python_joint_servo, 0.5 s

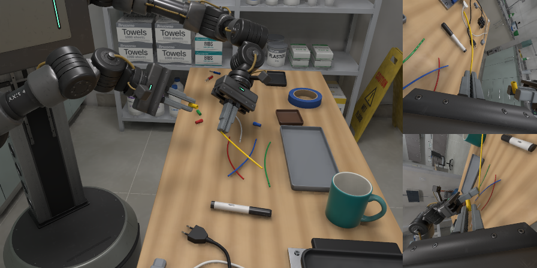R joints 61 0 -53 89 -51 -37 -43, 589 185 179, 43 76 -49, 16 -59 -79, 10. L joints 60 49 -53 84 -54 13 -81, 649 248 116, 38 -75 -53, -47 -66 59, 3. Torso joints 700. Camera 1194 -294 587, -64 55 -54, 65 76 0
right.servo_j([1.058, -0.002, -0.933, 1.547, -0.895, -0.646, -0.755])
right.gripper.move(0.010)
left.servo_j([1.044, 0.853, -0.931, 1.468, -0.934, 0.235, -1.416])
left.gripper.move(0.003)
torso.move(0.700)

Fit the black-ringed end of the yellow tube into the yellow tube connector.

right.servo_j([1.065, -0.112, -1.006, 1.288, -0.703, -0.567, -0.940])
right.gripper.move(0.000)
left.servo_j([0.859, 0.827, -0.700, 1.492, -0.717, 0.150, -0.958])
left.gripper.move(0.000)
